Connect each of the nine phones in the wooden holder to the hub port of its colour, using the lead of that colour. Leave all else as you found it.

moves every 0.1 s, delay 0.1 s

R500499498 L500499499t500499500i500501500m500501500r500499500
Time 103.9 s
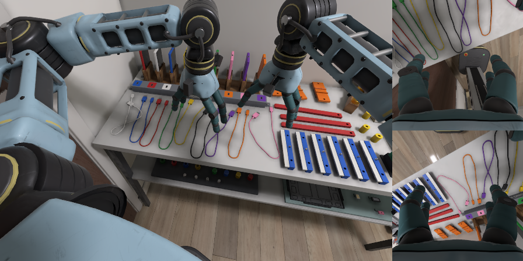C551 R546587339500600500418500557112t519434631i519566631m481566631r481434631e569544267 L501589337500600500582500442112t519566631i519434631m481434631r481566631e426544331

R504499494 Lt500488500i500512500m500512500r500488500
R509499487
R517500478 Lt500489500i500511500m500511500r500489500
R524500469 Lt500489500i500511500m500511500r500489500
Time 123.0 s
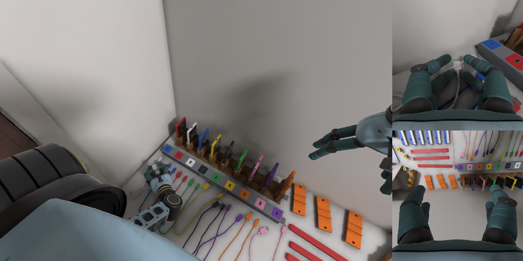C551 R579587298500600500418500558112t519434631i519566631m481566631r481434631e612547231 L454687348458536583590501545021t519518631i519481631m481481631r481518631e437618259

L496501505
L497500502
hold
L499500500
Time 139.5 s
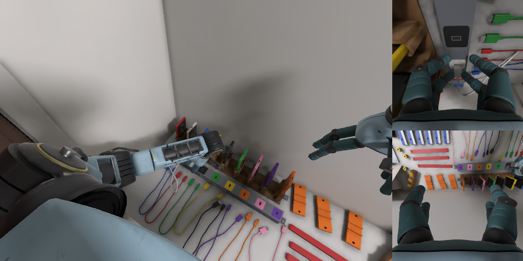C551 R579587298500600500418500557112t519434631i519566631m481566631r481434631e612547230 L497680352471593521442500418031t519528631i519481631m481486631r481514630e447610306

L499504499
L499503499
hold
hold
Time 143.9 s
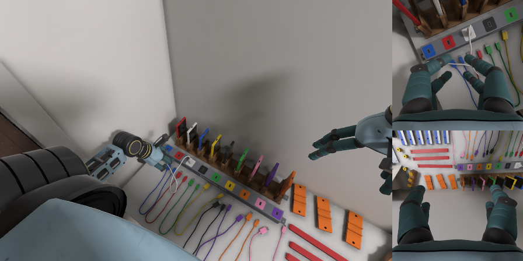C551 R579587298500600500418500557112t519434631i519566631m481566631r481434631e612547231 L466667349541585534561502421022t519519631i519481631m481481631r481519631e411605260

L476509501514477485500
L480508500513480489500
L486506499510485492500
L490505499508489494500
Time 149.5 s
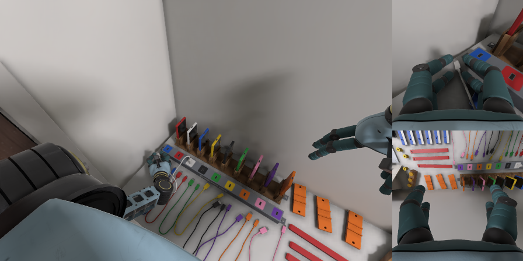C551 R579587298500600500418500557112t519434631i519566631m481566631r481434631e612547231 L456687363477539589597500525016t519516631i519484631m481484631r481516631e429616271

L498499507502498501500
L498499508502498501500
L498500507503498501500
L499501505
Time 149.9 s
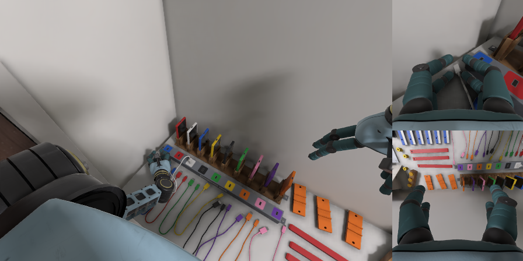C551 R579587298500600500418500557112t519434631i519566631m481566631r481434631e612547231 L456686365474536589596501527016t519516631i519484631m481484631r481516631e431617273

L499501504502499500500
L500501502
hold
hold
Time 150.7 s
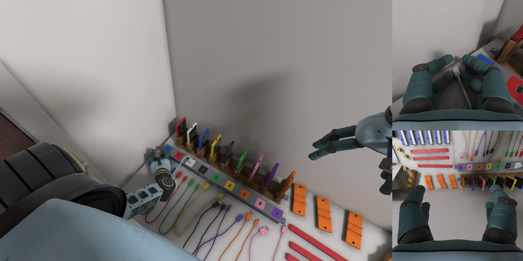C551 R579587298500600500418500557112t519434631i519566631m481566631r481434631e612547231 L456687367473534590596500528016t519516631i519484631m481484631r481516631e432618274

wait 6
L499500500
hold
hold
Lt500506500i500493500m500506500r500501500
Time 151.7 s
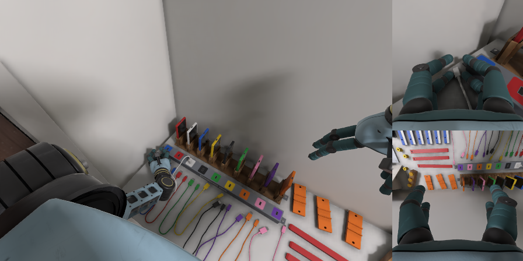C551 R579587298500600500418500557112t519434631i519566631m481566631r481434631e612547231 L455687368473534590596500528016t519516631i519484631m481484631r481516631e432618275

Lm500513495
Lr500494501
Lm500512495r500487495
Lt500501500m500512494
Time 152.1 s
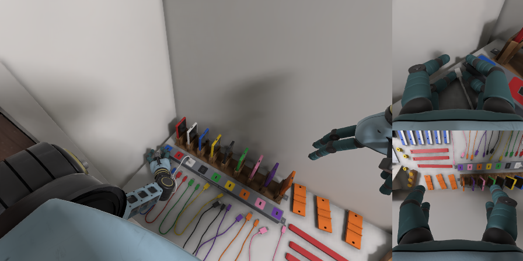C551 R579587298500600500418500557112t519434631i519566631m481566631r481434631e612547231 L455687368473534590596500528028t519522631i519478631m481491629r481516632e432618275

L499500500m500512494
Lr500489495
hold
hold
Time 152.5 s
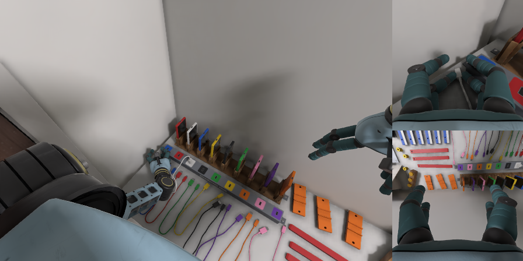C551 R579587298500600500418500557112t519434631i519566631m481566631r481434631e612547231 L455687368473534590596500528029t519522631i519477631m481491629r481515631e432618274

L498496496500504500500
L498492492500508500500
L498489487500514500500
L500488484500518500500
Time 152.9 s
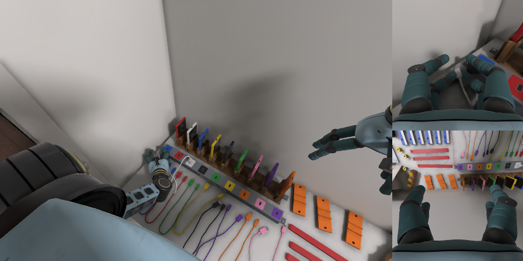C551 R579587298500600500418500557112t519434631i519566631m481566631r481434631e612547230 L455685365481535592598500520029t519523631i519477631m481491629r481515631e426616272

L501489483500522500500e460479499
L502490483500523500500
L502492485500522500500
L502494486500519500500
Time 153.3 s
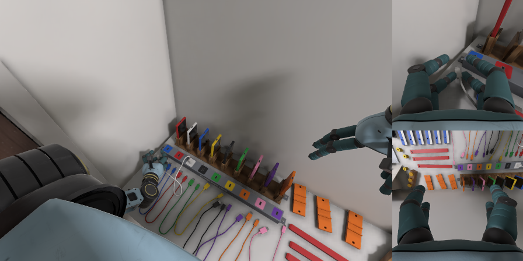C551 R579587298500600500418500557112t519434631i519566631m481566631r481434631e612547231 L456682360506535594600500494029t519523631i519477631m481491629r481515631e413608272

L501496489500515500500
L501497492500511500500
hold
hold
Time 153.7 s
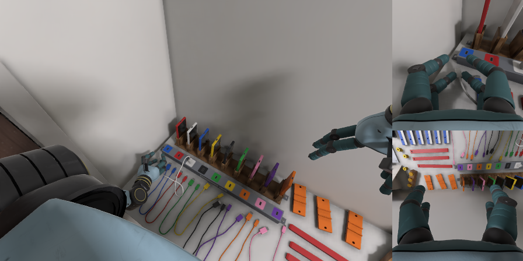C551 R579587298500600500418500557112t519434631i519566631m481566631r481434631e612547231 L457681357520535592598501479029t519523631i519477631m481491629r481515631e408603274

L500499498
hold
L500499499
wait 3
L501498500
hold
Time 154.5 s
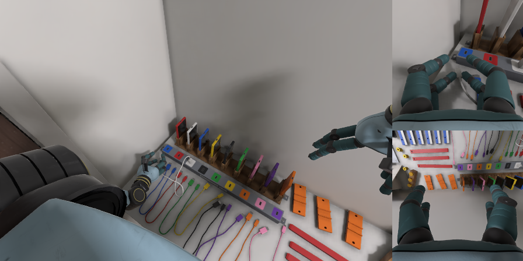C551 R579587298500600500418500557112t519434631i519566631m481566631r481434631e612547231 L457680357520535592598500479029t519523631i519477631m481491629r481515631e408603274

hold
hold
hold
Le505506486
Le512511472
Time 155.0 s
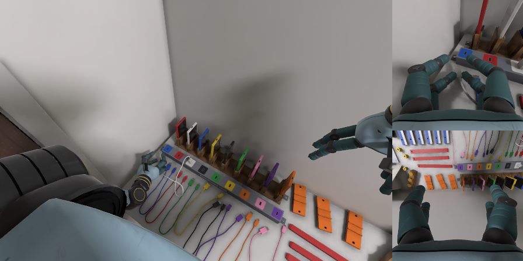C551 R579587298500600500418500557112t519434631i519566631m481566631r481434631e612547231 L457680357520535592598500479029t519523631i519477631m481491629r481515631e408604273

Le520515462
L500499498501500500500e524515461
Le527515464
L499500498e528513469
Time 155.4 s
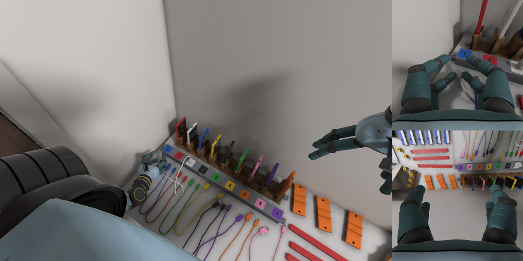C551 R579587298500600500418500557112t519434631i519566631m481566631r481434631e612547231 L457680357520535592598500478029t519523631i519477631m481491629r481515631e416609260

L499500498500500500500e524509477
Le515505487
L499500499
hold
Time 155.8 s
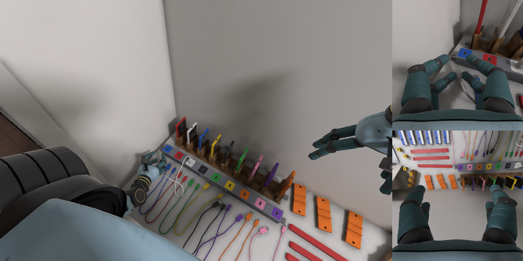C551 R579587298500600500418500557112t519434631i519566631m481566631r481434631e612547231 L457680357520535592598500478029t519523631i519477631m481491629r481515631e421611254

hold
hold
L497489498500500499500
L495478497501501498500
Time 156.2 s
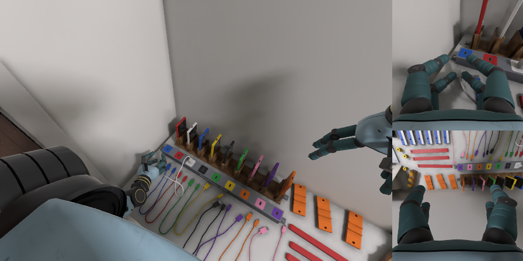C551 R579587298500600500418500557112t519434631i519566631m481566631r481434631e612547231 L457679357520535592598500478029t519523631i519477631m481491629r481515631e421611253

L495465496505499497500
L498456496508498497500
L504455499507504500500
L510459501503513504500
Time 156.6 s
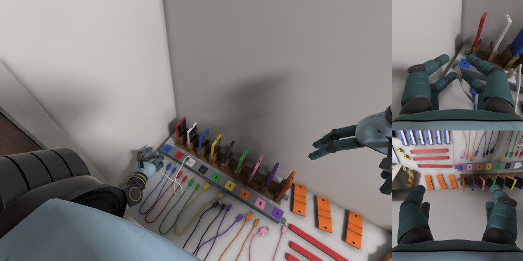C551 R579587298500600500418500557112t519434631i519566631m481566631r481434631e612547231 L456666356521529593598499478029t519523631i519477631m481491629r481515631e419607246

L513470503496522509500
L514479504490525512500
L516483506486526515500e503504504
L518482507484524518500e512512509
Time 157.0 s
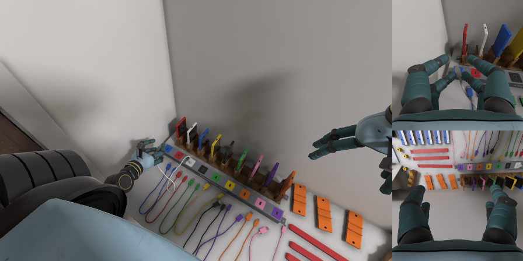C551 R579587298500600500418500557112t519434631i519566631m481566631r481434631e613547231 L462657358542541581587508451029t519523631i519477631m481491629r481515631e415605247

L520480509482521521500
L521480511482517524500
L522479514482514526500
L523477515482512527500
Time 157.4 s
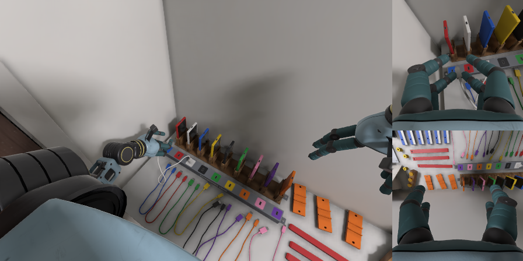C551 R579587298500600500418500557112t519434631i519566631m481566631r481434631e612547231 L470651362543568559569517430029t519523631i519477631m481491629r481515631e419610258

L524477516483512527500
L525479516483514526500
L525482515484518524500
L524484514484521523500
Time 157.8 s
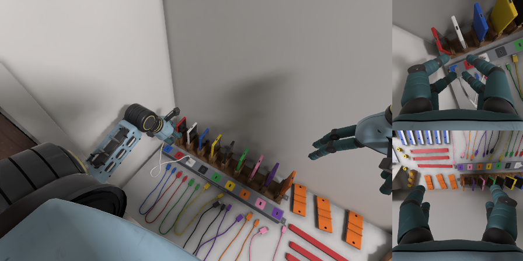C551 R579587298500600500418500557112t519434631i519566631m481566631r481434631e612547231 L479644367526589537550520416029t519523631i519477631m481491629r481515631e421611285

L523487513485523521500
L521489512486525519500
L520491511487527517500
L519493510488528516500
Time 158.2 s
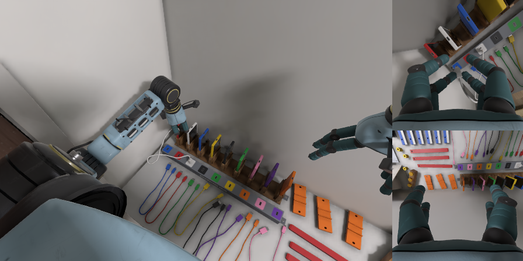C551 R579587298500600500418500557112t519434631i519566631m481566631r481434631e612547230 L486641371510598515517513402029t519523631i519477631m481491629r481515631e430604308

L519495509489528515500
L519496508490528515500
L518498508492528516500
L517499507493529517500
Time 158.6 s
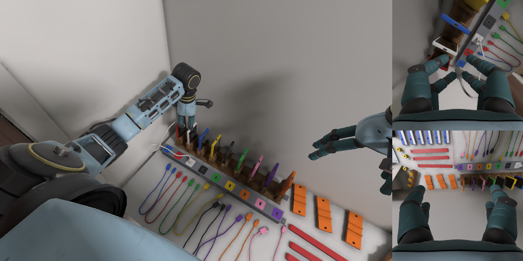C551 R579587298500600500418500557112t519434631i519566631m481566631r481434631e612547230 L492640374493600501481500402029t519523631i519477631m481491629r481515631e443598320

L516502507495529517500
L515505506497528518500
L513511506499524517500
L510516505501520515500
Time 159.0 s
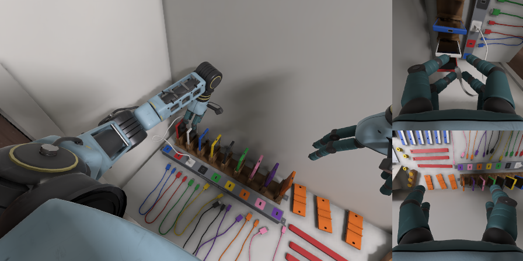C551 R579587298500600500418500557112t519434631i519566631m481566631r481434631e612547230 L497642377471596502451487414029t519523631i519477631m481491629r481515631e456592325

L507519504502514512500
L504518503503509509500
L502511501502505505500
L501505500
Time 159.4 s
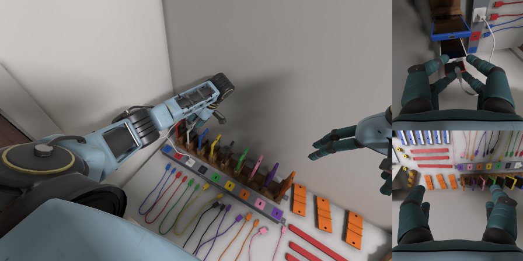C551 R579587298500600500418500557112t519434631i519566631m481566631r481434631e612547230 L499648379460591509441482421029t519523631i519477631m481491629r481515631e462592325

hold
hold
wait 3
L498500498
hold
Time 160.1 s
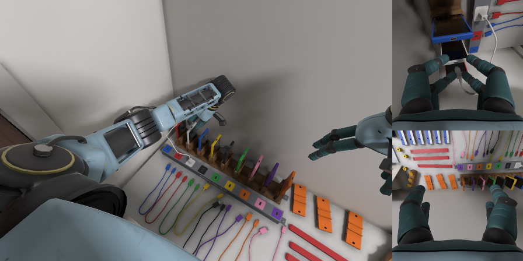C551 R579587298500600500418500557112t519434631i519566631m481566631r481434631e612547230 L499649379460591509441482421029t519523631i519477631m481491629r481515631e462592325

hold
L500499498
L500499498
hold
hold
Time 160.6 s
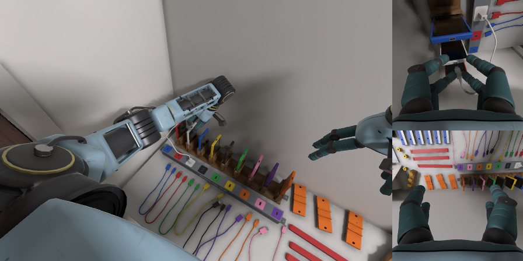C551 R579587298500600500418500557112t519434631i519566631m481566631r481434631e612547230 L499649379460591509441482421029t519523631i519477631m481491629r481515631e462592324

L502501497500502500500
L504502496499503500500
L503503497499503500500
L500503498
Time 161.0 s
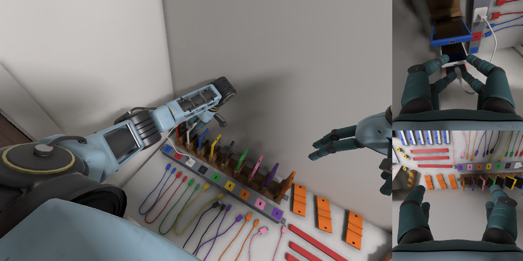C551 R579587298500600500418500557112t519434631i519566631m481566631r481434631e612547230 L500650378460591509439481423029t519523631i519477631m481491629r481515631e463592324

L498502499
L498501499
hold
hold
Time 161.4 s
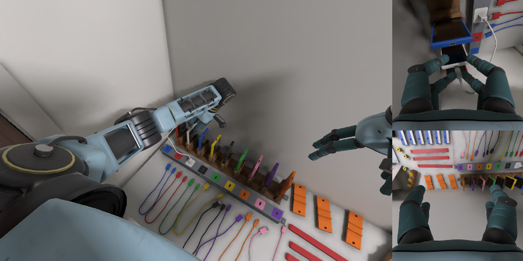C551 R579587298500600500418500557112t519434631i519566631m481566631r481434631e612547230 L500651378460591510438481423029t519523631i519477631m481491629r481515631e463592324

hold
L498500500
L497502500
L497502501
L497502500
L498502500502500498500
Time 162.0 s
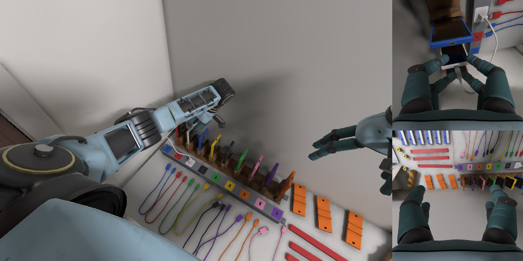C551 R579587298500600500418500557112t519434631i519566631m481566631r481434631e612547230 L499651379460591509439481423029t519523631i519477631m481491629r481515631e463592324

L498502499504500497500
L499502499504500497500
L499502498504500497500
L499502499
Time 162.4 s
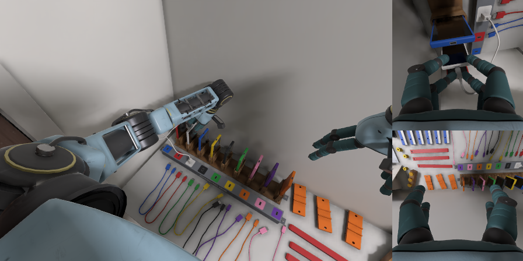C551 R579587298500600500418500557112t519434631i519566631m481566631r481434631e612547230 L499652379463592513438486423029t519523631i519477631m481492628r481516631e460594324

L499502499
hold
hold
hold
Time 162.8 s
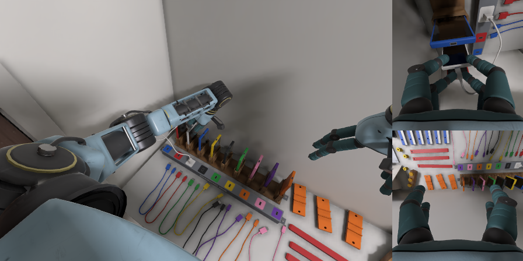C551 R579587298500600500418500557112t519434631i519566631m481566631r481434631e612547230 L499652379464592515438488422029t519523631i519477631m481492628r481516631e459594324

hold
L498504499502500498500
L498508500505501496500
L498510500506501494500
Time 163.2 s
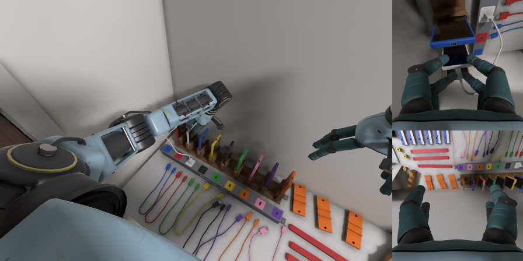C551 R579587298500600500418500557112t519434631i519566631m481566631r481434631e612547231 L499653379465592517438491422029t519523631i519477631m481493628r481516631e457595323

L498509500506500495500
L498507499503500496500
L498506499501500498500
L498502499
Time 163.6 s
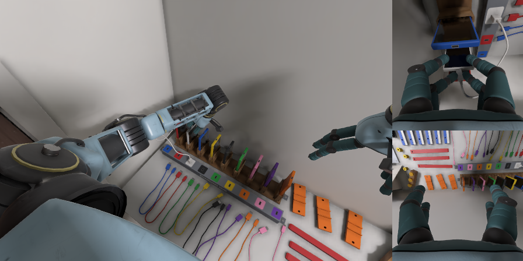C551 R579587298500600500418500558112t519434631i519566631m481566631r481434631e612547231 L499654380470593522437498422029t519523631i519477631m481493627r481516630e454597323

L499499499
L499499499
L499499499
hold
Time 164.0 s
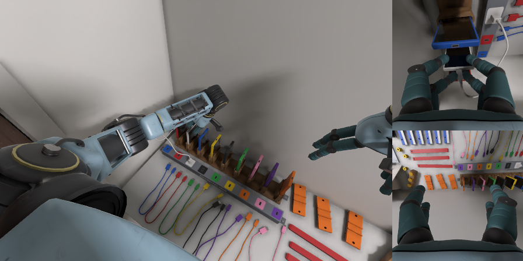C551 R579587298500600500418500557112t519434631i519566631m481566631r481434631e612547230 L499654379470593522437498422029t519523631i519477631m481493627r481516631e454596322

hold
Lm500493501r500507500
Lm500494500
Lm500495499r500506499
Lm500493500r500507500
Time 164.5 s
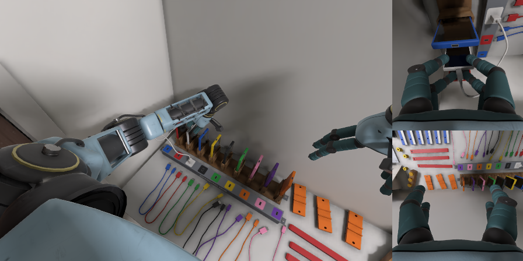C551 R579587298500600500418500557112t519434631i519566631m481566631r481434631e612547230 L499654379470593522437498422029t519523631i519477631m481489627r481521631e454596322

Lm500495502r500503500
Lm500498503
Lm500501502r500500501
Lm500501502r500499501
